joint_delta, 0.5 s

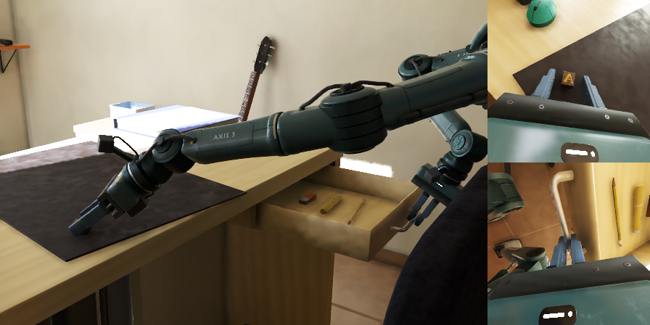R joints 75 0 -129 124 -148 85 50, 252 8 25, 44 10 -89, 90 -1 44, 10. L joints 67 56 -80 46 48 -31 -130, 645 639 144, 65 45 -61, 57 -82 1, 50. Torso joints 302. Camera -61 1156 510, 55 -78 -30, -82 -58 0

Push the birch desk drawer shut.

R500500500500500499500497 L551606517699528345497519
